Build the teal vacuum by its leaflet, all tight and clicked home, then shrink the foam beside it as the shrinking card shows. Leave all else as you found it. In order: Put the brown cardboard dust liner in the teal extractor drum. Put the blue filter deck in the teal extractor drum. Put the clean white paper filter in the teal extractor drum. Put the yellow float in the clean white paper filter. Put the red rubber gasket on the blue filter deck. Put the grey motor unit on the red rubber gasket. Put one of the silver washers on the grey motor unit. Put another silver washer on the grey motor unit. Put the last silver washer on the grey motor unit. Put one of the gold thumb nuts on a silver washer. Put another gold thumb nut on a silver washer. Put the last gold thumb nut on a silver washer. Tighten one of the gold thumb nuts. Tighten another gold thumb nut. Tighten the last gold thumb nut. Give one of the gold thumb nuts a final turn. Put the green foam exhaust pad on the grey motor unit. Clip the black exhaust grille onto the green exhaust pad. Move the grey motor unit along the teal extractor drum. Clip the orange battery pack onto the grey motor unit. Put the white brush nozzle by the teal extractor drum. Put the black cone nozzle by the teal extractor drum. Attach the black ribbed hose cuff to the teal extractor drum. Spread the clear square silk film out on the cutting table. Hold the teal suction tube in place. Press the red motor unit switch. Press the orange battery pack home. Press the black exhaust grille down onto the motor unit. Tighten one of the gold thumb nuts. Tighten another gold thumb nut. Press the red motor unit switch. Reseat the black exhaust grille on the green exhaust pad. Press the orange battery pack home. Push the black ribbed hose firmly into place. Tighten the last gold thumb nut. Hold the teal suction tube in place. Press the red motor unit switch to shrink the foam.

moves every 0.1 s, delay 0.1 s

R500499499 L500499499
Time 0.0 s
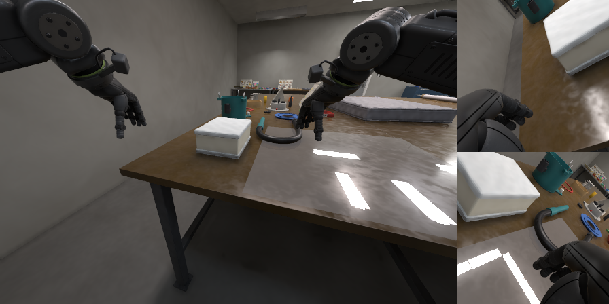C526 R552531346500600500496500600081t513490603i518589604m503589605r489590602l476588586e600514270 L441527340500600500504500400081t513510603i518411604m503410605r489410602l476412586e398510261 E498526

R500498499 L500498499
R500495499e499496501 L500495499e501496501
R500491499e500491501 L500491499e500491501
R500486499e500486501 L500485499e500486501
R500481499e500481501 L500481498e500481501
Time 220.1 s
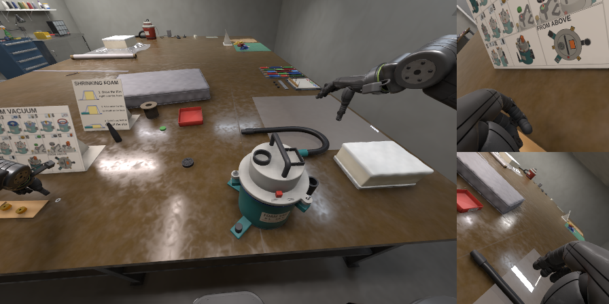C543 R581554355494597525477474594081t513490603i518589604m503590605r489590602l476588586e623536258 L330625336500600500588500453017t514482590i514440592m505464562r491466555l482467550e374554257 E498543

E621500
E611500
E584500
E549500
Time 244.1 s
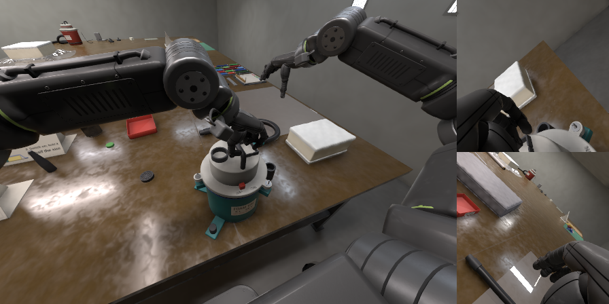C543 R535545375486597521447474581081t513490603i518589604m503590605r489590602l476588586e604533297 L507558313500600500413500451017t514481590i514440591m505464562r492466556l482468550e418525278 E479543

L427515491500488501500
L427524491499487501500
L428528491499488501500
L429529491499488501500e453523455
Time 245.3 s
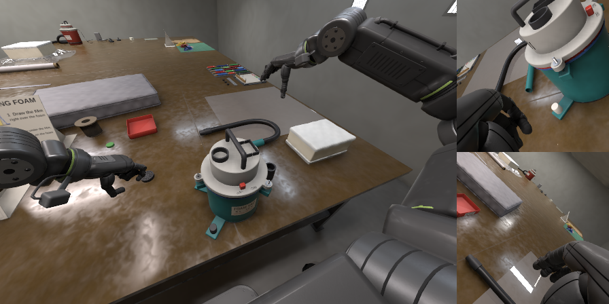C543 R535545375486597521447474581081t513490603i518589604m503590605r489590602l476588586e605533298 L435583306501600500441501419017t514481590i514440591m505464562r492466556l482468550e374546231 E479543

L430529491500488501500
L430529491500487501500
L430530492500487501500
L430529492500487501500
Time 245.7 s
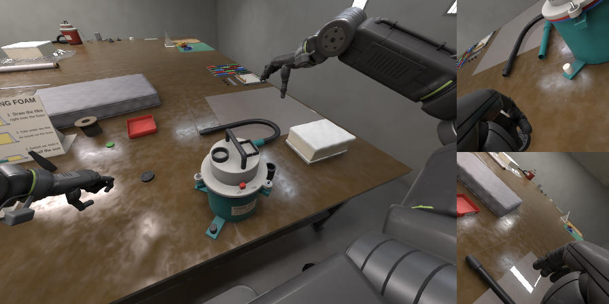C543 R535545375486597521447474581081t513490603i518589604m503590605r489590602l476588586e605533298 L411593303501600500454500411017t514481590i514440591m505464562r492466556l482468550e372552215 E479543

L430529492500488501500
L430529491500488501500
L430529491500488501500
L430529492500488501500
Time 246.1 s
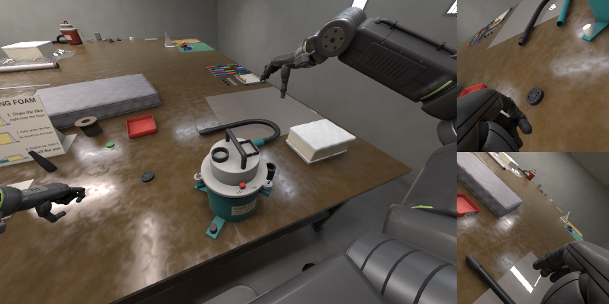C543 R535545375486597521447474581081t513490603i518589604m503590605r489590602l476588586e605533298 L387604301501600500467500406017t514481590i514440591m505464562r492466556l482468550e372555206 E479543

L430528492500487501500e499503500
L430528492500487501500e499502505
L430528492500487501500
L430529493500488501500
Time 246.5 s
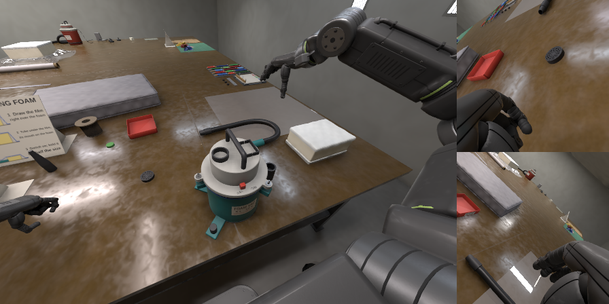C543 R535545375486597521447474581081t513490603i518589604m503590605r489590602l476588586e605533298 L362614298501600499481500402017t514481590i514440591m505464562r492466556l482468550e372556205 E479543

L431529493500488501500
L435527493500488501500
L454519495
L476509497501495502500
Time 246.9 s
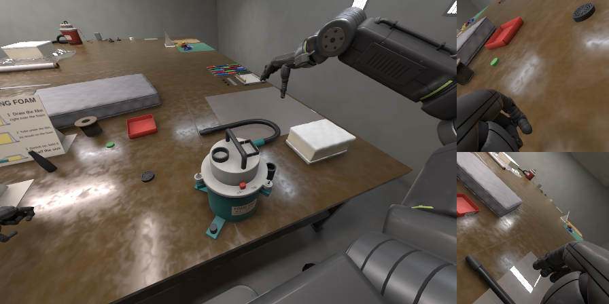C543 R535545375486597521447474581081t513490603i518589604m503590605r489590602l476588586e605533298 L339624296502600499495499400017t514481590i514440591m505464562r492466556l482468550e372559211 E479543

hold
L500499500
hold
hold
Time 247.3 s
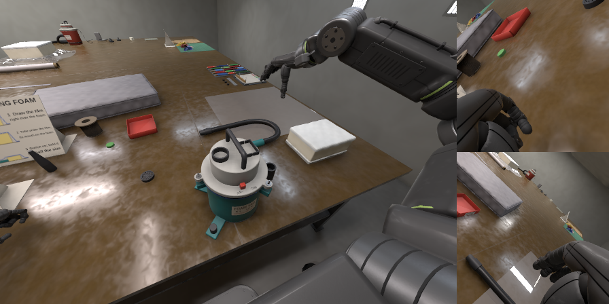C543 R535545375486597521447474581081t513490603i518589604m503590605r489590602l476588586e605533298 L335625295500600500498500400017t514481590i514440591m505464562r492466556l482468550e372561213 E479543

hold
hold
L502499501
hold
L502499501
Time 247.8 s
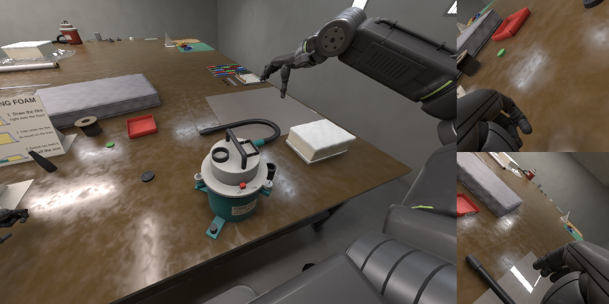C543 R535545375486597521447474581081t513490603i518589604m503590605r489590602l476588586e605533298 L335625296500600500498500400017t514481590i514440591m505464562r492466556l482468550e372561213 E479543

hold
hold
hold
B501501501
B506507506
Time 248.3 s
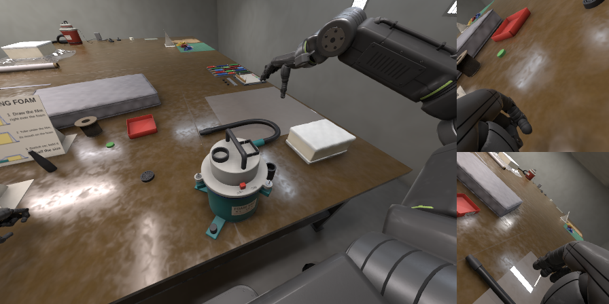C543 R535545375486597521447474581081t513490603i518589604m503590605r489590602l476588586e605533298 L336625296500600500498500400017t514481590i514440591m505464562r492466556l482468550e372561213 E479543

B513517515
B520527524
R492499500 B527535531
B532542537
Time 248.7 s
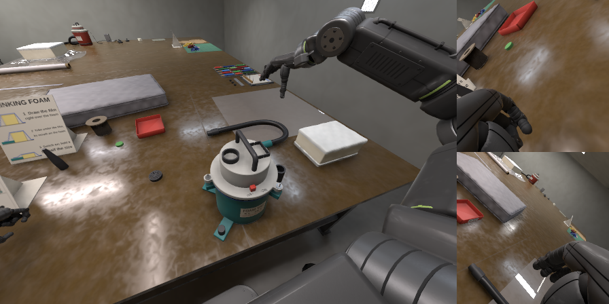C543 R534545376485597521447474581081t513490603i518589604m503590605r489590602l476588586e602532298 L334624296499600500498500400017t514481590i514440591m505464562r492466556l482468550e370561214 E479543

B535547541
B537550544
B538551545
B537550545
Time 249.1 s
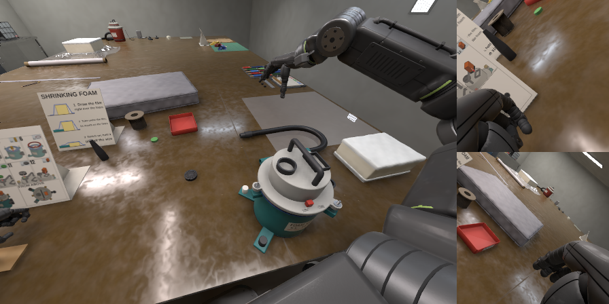C543 R535545375486597521447474581081t513490603i518589604m503590605r489590602l476588586e605533297 L336625296500600500498500400017t514481590i514440591m505464562r492466556l482468550e372561213 E479543

B535547542
B532542537
B527535531
B520526524
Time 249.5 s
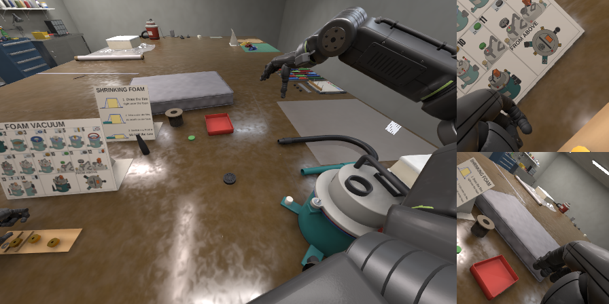C543 R535545375486597521447475581081t513490603i518589604m503590605r489590602l476588586e606533297 L336626296500600500498500400017t514481590i514440591m505464562r492466556l482468550e373560213 E479543

B513517516
hold
hold
hold
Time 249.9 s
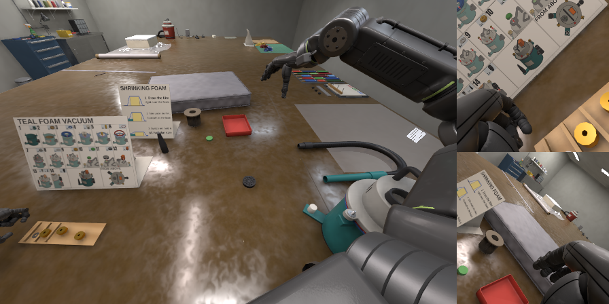C543 R536545375486597521447475581081t513490603i518589604m503590605r489590602l476588586e607533297 L337626296500600500498500400017t514481590i514440591m505464562r492466556l482468550e374560212 E479543

hold
hold
hold
hold
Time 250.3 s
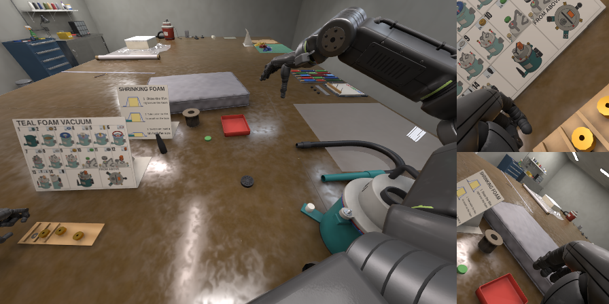C543 R535545375486597521447474581081t513490603i518589604m503590605r489590602l476588586e605533298 L336625296500600500498500400017t514481590i514440591m505464562r492466556l482468550e372561214 E479543

hold
hold
hold
hold
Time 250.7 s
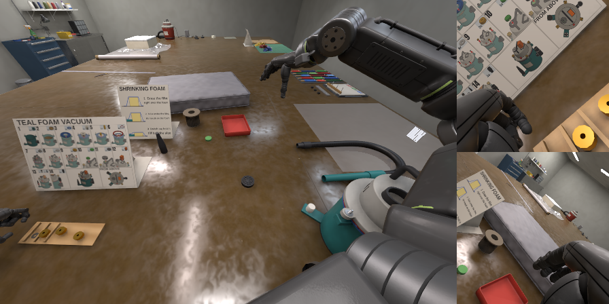C543 R535545375486597521447474581081t513490603i518589604m503590605r489590602l476588586e605533298 L336625296500600500498500400017t514481590i514440591m505464562r492466556l482468550e372561213 E479543

hold
hold
E506500
E528500
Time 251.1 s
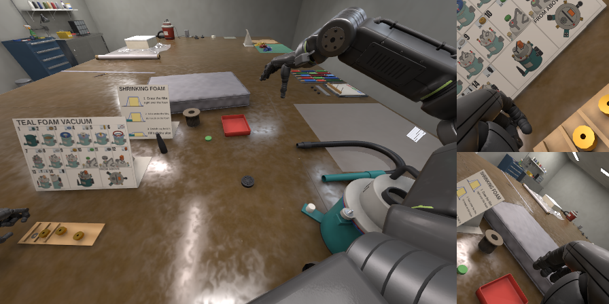C543 R535545375486597521447474581081t513490603i518589604m503590605r489590602l476588586e605533298 L336625296500600500498500400017t514481590i514440591m505464562r492466556l482468550e372561214 E479543

E560500
E594500
E618500
E628500
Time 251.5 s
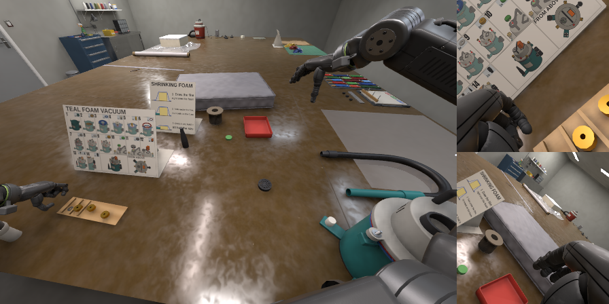C543 R565545365491597524465474590081t513490603i518589604m503590605r489590602l476588586e617533274 L353625329500600500477500403017t514481590i514440591m505464562r492466556l482468550e372561240 E491543

E621500
E598500
E563500
hold
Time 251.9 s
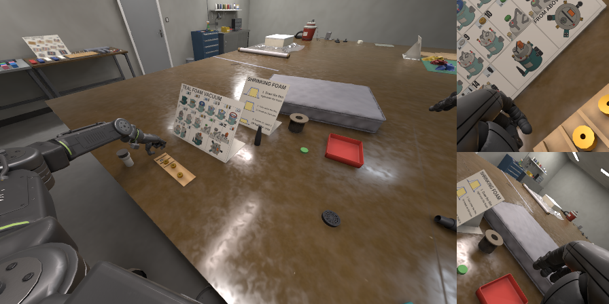C543 R624545314504597525515474596081t513490603i518589604m503590605r489590602l476588586e624533209 L423625388500600500431500427017t514481590i514440591m505464562r492466556l482468550e395561303 E521543

hold
hold
hold
hold
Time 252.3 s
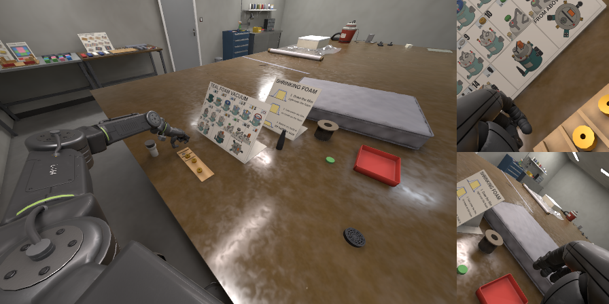C543 R633545299507597525525474593081t513490603i518589604m503590605r489590602l476588586e621533195 L441625396500600500424500435017t514481590i514440591m505464562r492466556l482468550e403561314 E527543

hold
L500513497
L500525496
L500528496
L499521498
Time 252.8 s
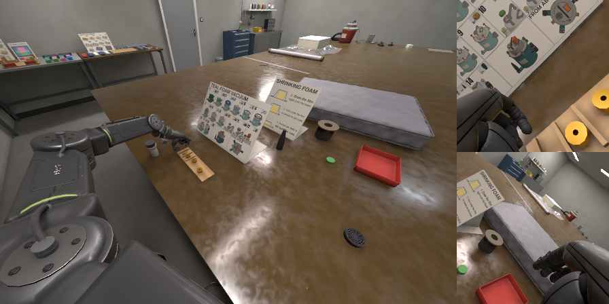C543 R633545299507597525525474593081t513490603i518589604m503590605r489590602l476588586e621533196 L441630395500600500424500435017t514481590i514440591m505464562r492466556l482468550e404562314 E527543

L500515498
L500512498
L500511499
L500511499
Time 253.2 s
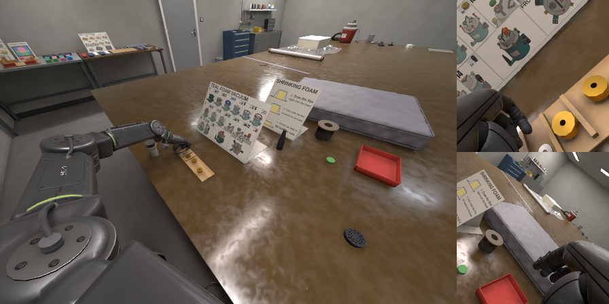C543 R633545299507597525525474593081t513490603i518589604m503590605r489590602l476588586e621533195 L441636395500600500424500435017t514481590i514440591m505464562r492466556l482468550e405565315 E527543

L500511499
L500511499
L500508499
hold
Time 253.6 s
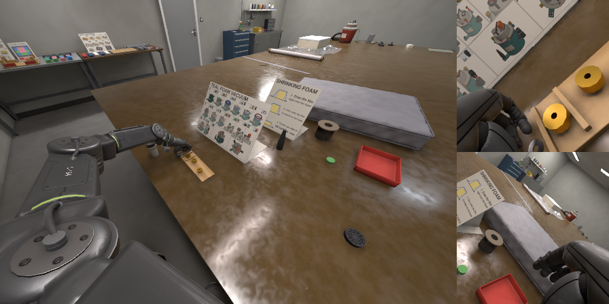C543 R633545299507597525525474593081t513490603i518589604m503590605r489590602l476588586e621533195 L441640395500600500424500435017t514481590i514440591m505464562r492466556l482468550e407567315 E527543

hold
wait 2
Lt501496500i500504501
hold
hold
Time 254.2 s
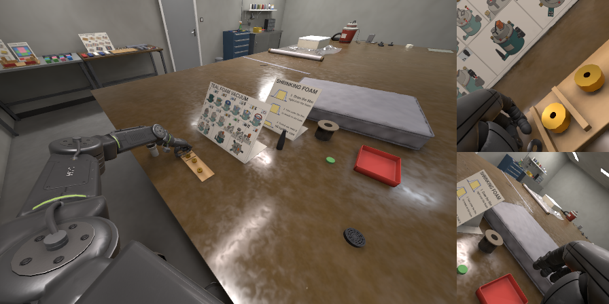C543 R633545299507597525525474593081t513490603i518589604m503590605r489590602l476588586e621533196 L441640395500600500424500435016t514481590i514441591m505464562r492466556l482468550e407567316 E527543

Lt500497501i500504501
Li500504501
Li500504501
Lt500498500i500504501
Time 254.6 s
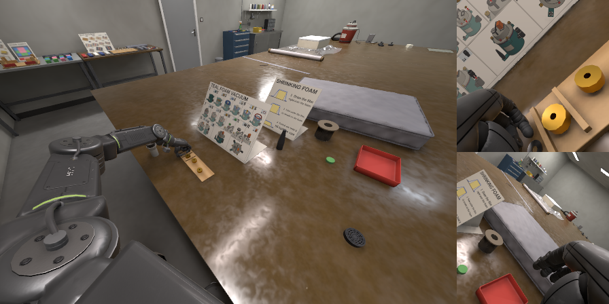C543 R633545299507597525525474593081t513490603i518589604m503590605r489590602l476588586e621533196 L441640395500600500424500435009t514477591i515445591m505464562r492466556l482468550e407567316 E527543

Lt500497500i500505501
Lt500497500
Lt500497500i500505500
L498501498t500499499i500502499
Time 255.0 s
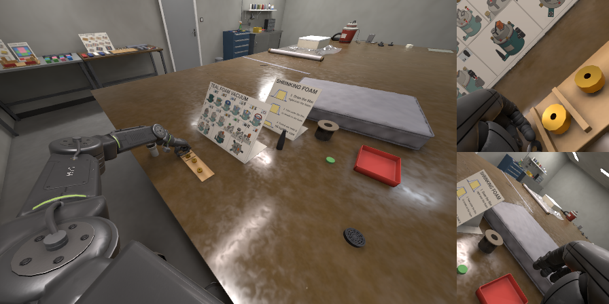C543 R633545299507597525525474593081t513490603i518589604m503590605r489590602l476588586e621533196 L441640395500600500424500435006t514475591i515449592m505464562r492466556l482468550e407567316 E527543

Lt501497498i501504498m500500498r500500498l500499498
Lm500500497
L499500499t501495498i501505498r500500497
Lt500495498m500500497l500500498
hold
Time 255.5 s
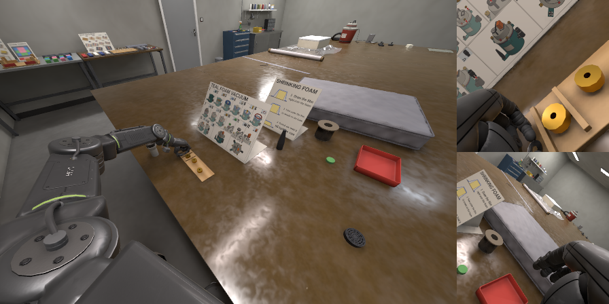C543 R633545299507597525525474593081t513490603i518589604m503590605r489590602l476588586e621533196 L441640395500600500424500435006t515475590i515450591m505464560r492466553l482467548e407567316 E527543

Lm500500497r500500498l500500498
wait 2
Lm500500498r500499498l500499498
L499499499
hold
L499498499
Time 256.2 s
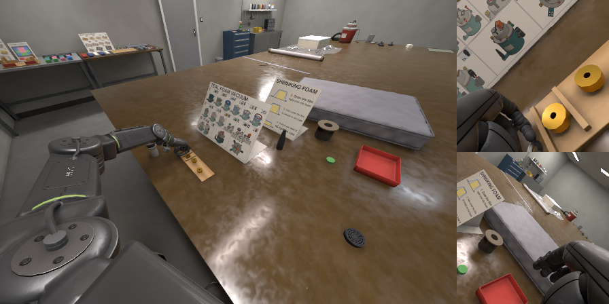C543 R633545299507597525525474593081t513490603i518589604m503590605r489590602l476588586e621533196 L441640395500600500424500435006t515475591i515450591m505463555r492466549l482466544e407567316 E527543

L500495499m500499499r499499499
L500492499
L500489499
L500486499
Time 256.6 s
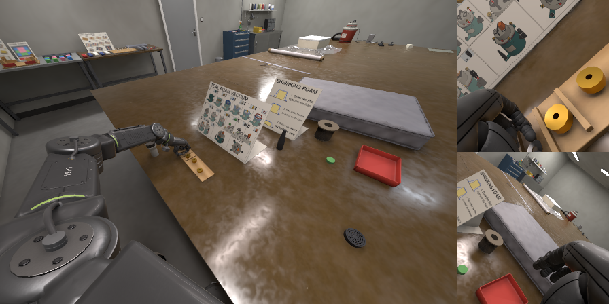C543 R633545299507597525525474593081t513490603i518589604m503590605r489590602l476588586e621533195 L441639395500600500424500435006t515475591i515450592m505463554r491465549l482466544e406566315 E527543

L500482499
L500480498
L500484498
hold
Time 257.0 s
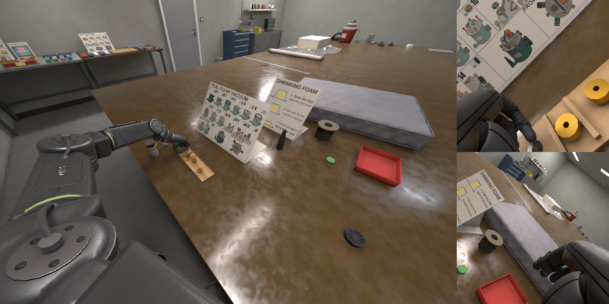C543 R633545299507597525525474593081t513490603i518589604m503590605r489590602l476588586e621533195 L441633395500600500424500435006t515475591i515450592m505462554r491465549l482466544e405564314 E527543

hold
hold
hold
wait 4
R499483499 L514487487500505500500
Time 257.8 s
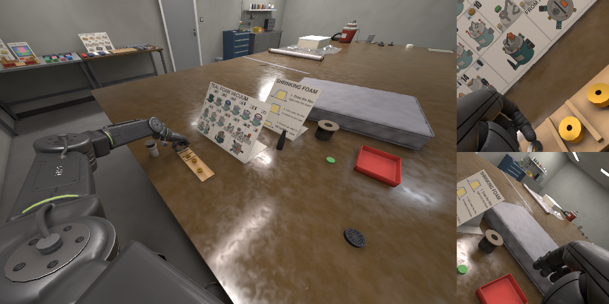C543 R633545299507597525525474593081t513490603i518589604m503590605r489590602l476588586e621533195 L441632395500600500424500435006t515475591i515450592m505462554r491465549l482466544e404563314 E527543

R499469499 L530475474500511500500
R499470499 L544469463500516500500
R499482498 L551471457500518500500e491488493
L555473454500519500500e495488497
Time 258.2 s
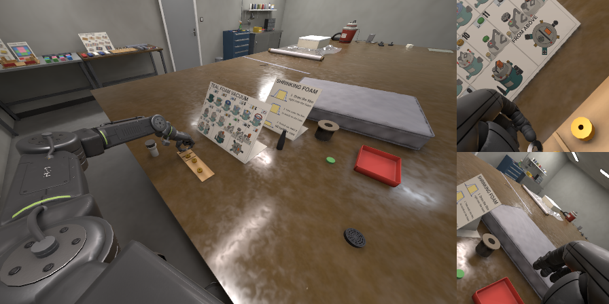C543 R632537300507597525525474593081t513490603i518589604m503590605r489590602l476588586e621530197 L451625387500600500416500445006t515475591i515450592m505462554r491465549l482466544e401561311 E527543

L556474454500519500500
L557475453499520499500
L556475453499520499500
L556475453499520499500
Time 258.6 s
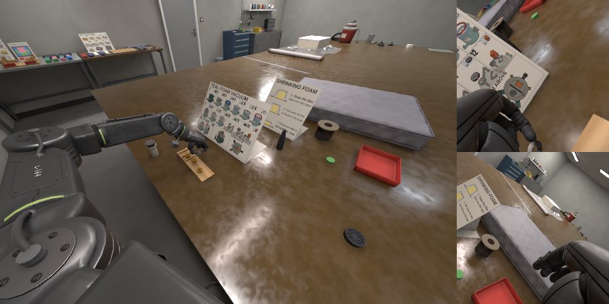C543 R632536300507597525525474593081t513490603i518589604m503590605r489590602l476588586e620529198 L470616371500600501406500465006t515475591i515450592m505462554r491465549l482466544e399557310 E527543

L556474453499520500500
L556474453499520500500
L556475454499520500500
L556475454500520499500e527494522
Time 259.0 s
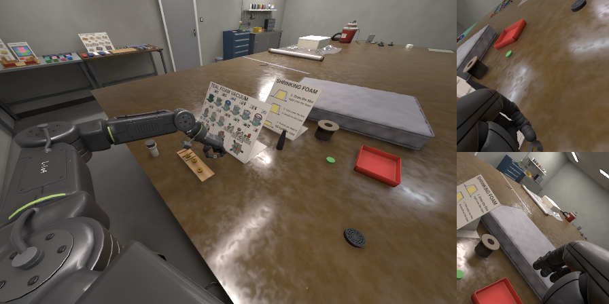C543 R632536300507597525525474593081t513490603i518589604m503590605r489590602l476588586e620529198 L489607356500600500401500488006t515475591i515450592m505462554r491465549l482466544e403556314 E527543

L556475453500519499500e532491524
L556475453500519499500
L555475453499519500500
L555475454499520500500
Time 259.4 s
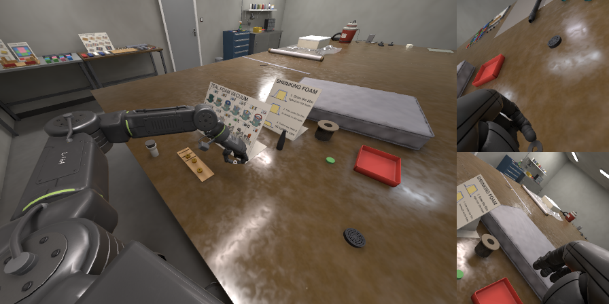C543 R632536300507597525525474593081t513490603i518589604m503590605r489590602l476588586e620529198 L511598339500600501401500513006t515475591i515450592m505462554r491465549l482466544e417553324 E527543

L555475454499520500500e552489523
L555475454500519499500e555487520
L555475454500519499500e560488517
L555475454500519499500e563488513
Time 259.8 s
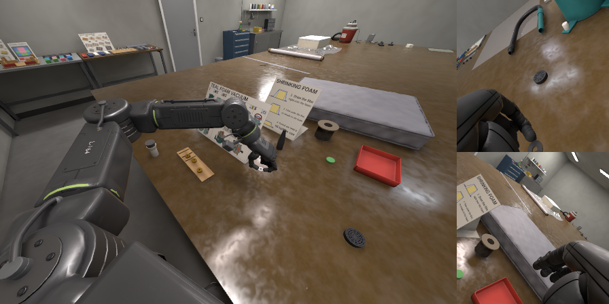C543 R632536299507597525525474593081t513490603i518589604m503590605r489590602l476588586e620529198 L527591325499600500406499533006t515475591i515450592m505462554r491465549l482466544e430550330 E527543

L555474454500519499500e565489509
L554475454500519499500e569487503
L554475454500519499500
L554475454499519500500
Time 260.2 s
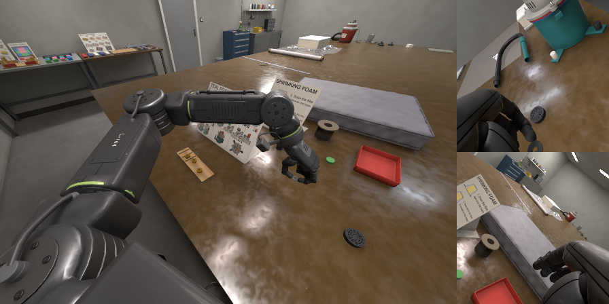C543 R632536299507597525525474593081t513490603i518589604m503590605r489590602l476588586e620529198 L547582310500600500416499554006t515475591i515450592m505462554r491465549l482466544e452545333 E527543

L554475454499519499500
L554475454500519499500e571491480
L553475454500519499500e571489473
L553475454500519499500e570480464
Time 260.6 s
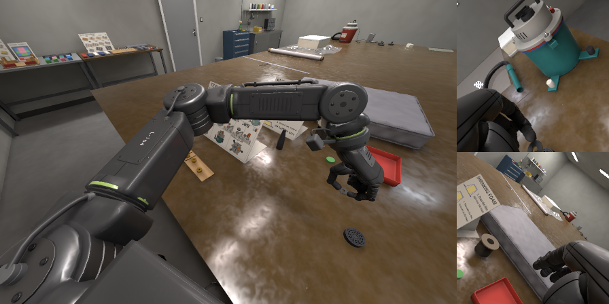C543 R632536299507597525525474593081t513490603i518589604m503590605r489590602l476588586e620529198 L566573294499600500430499572006t515475591i515450592m505462554r491465549l482466544e477542329 E527543

L550477456500518499500e563474458
L535484469500513499500e543478466
L517491484
L504496496
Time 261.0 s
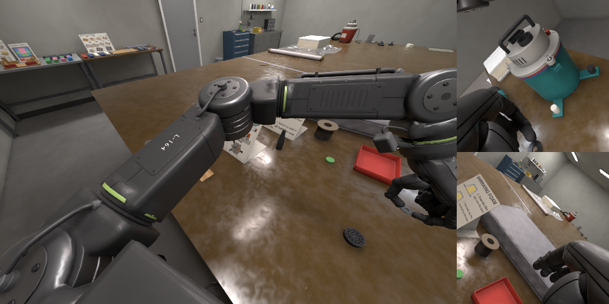C543 R632536300506597525525474593081t513490603i518589604m503590605r489590602l476588586e619529198 L581567281499600500446499584006t515475591i515450592m505462554r491465549l482466544e498535317 E527543

hold
hold
hold
hold
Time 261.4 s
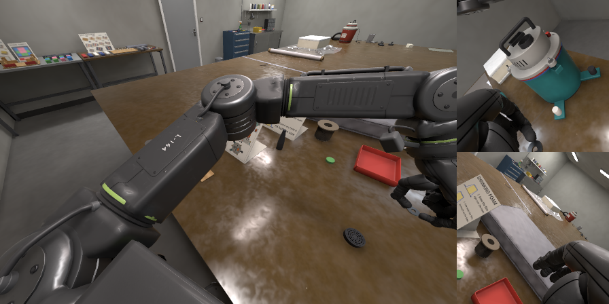C543 R632536300507597525525474593081t513490603i518589604m503590605r489590602l476588586e620529198 L582566281500600500446500584006t515475591i515450592m505462554r491465549l482466544e500533315 E527543

hold
B499495497
B497487490
B496477484
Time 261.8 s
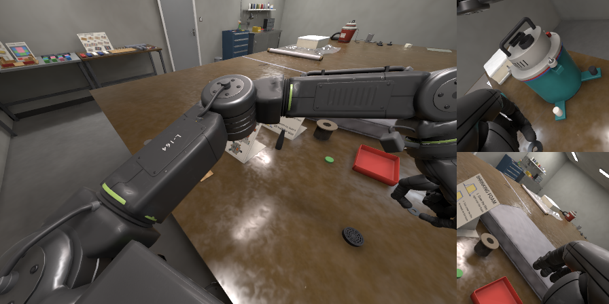C543 R632536299507597525525474593081t513490603i518589604m503590605r489590602l476588586e620529198 L582566280500600500446500584006t515475591i515450592m505462554r491465549l482466544e500533315 E527543

B494468478
B492461472
B490455467
B489450464
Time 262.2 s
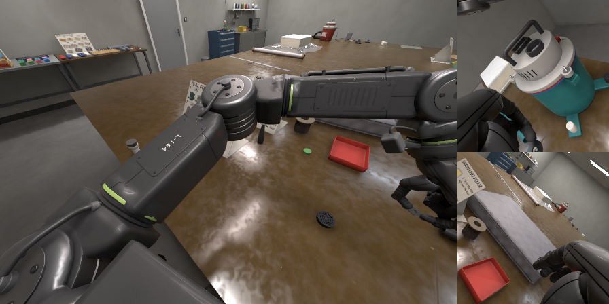C543 R632536299507597525525474593081t513490603i518589604m503590605r489590602l476588586e618529200 L582566280500600500446500584006t515475591i515450592m505462554r491465549l482466544e497533316 E527543

B489446462
B488445461
B488445461
B488447462
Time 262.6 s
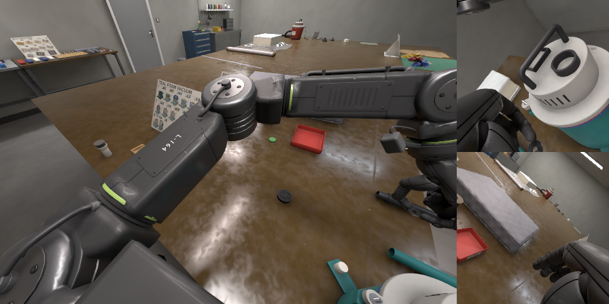C543 R632536299506597525525474593081t513490603i518589604m503590605r489590602l476588586e617529201 L582567280499600500446500584006t515475591i515450592m505462554r491465549l482466544e496533317 E527543

B489450464
B491455468
Lt500496499i501505497 B492462473
B494470478
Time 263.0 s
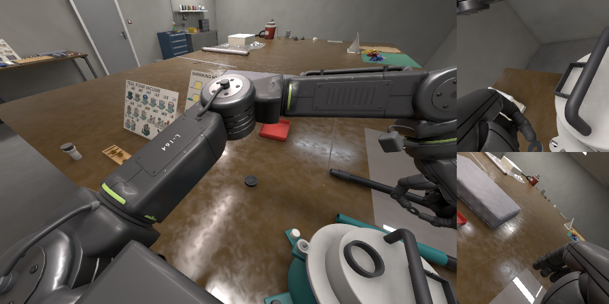C543 R632536300506597525525474593081t513490603i518589604m503590605r489590602l476588586e617529201 L581566281499600500446500584006t515475591i515450592m505462554r491465549l482466544e496534317 E527543

B496478484
B498487491
hold
hold
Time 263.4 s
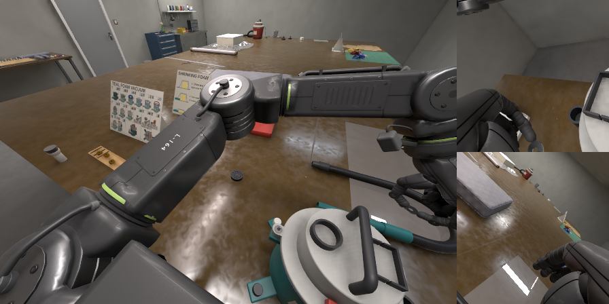C543 R631536300506597525525474593081t513490603i518589604m503590605r489590602l476588586e618529199 L581567281499600500446500584006t515476591i516451591m505462554r491465549l482466544e498534317 E527543

hold
hold
hold
hold
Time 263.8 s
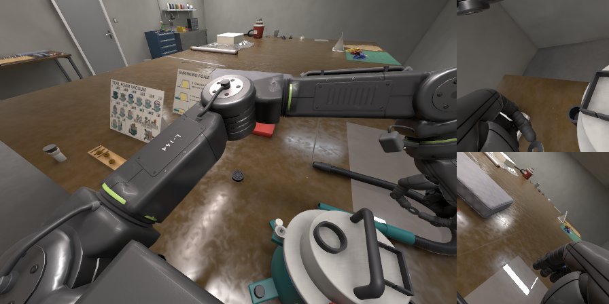C543 R632536300507597525525474593081t513490603i518589604m503590605r489590602l476588586e620529198 L582566281500600500446500584006t515476591i516451591m505462554r491465549l482466544e500533315 E527543

hold
hold
E499500
Lt500494498i501504499 E486500
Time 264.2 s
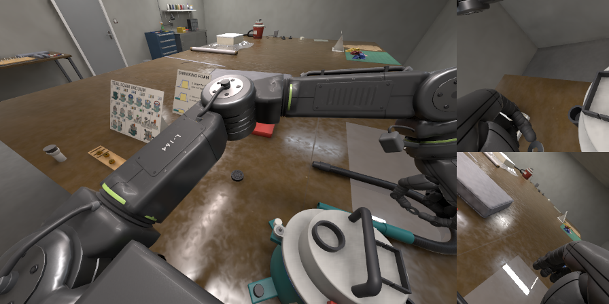C543 R632536300507597525525474593081t513490603i518589604m503590605r489590602l476588586e619529198 L582566281500600500446500584006t515476591i516451591m505462554r491465549l482466544e500533315 E527543

E458500
E425500
E398500
E387500
